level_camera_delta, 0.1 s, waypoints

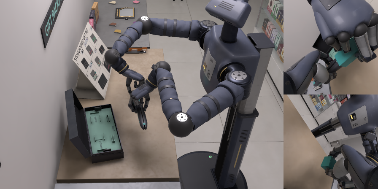R -18 1036 1244, 6 92 -39, 99 0 15, 35, tips 13 22 124, 24 71 125, 6 71 125, -10 43 56, -22 41 51. L -2 1037 1134, 4 97 -25, 99 -1 13, 25, tips 17 -26 124, 24 -66 125, 7 -66 125, -10 -43 56, -22 -41 51. Base. Camera 2112, 0 64 77, 100 -1 0

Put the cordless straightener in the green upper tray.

R502498500501499500505t500497500i500503500m500503500r500499500l500500500 L500500496500499500486t501469489i497516495m499516493r500500500l500500500 B499500500
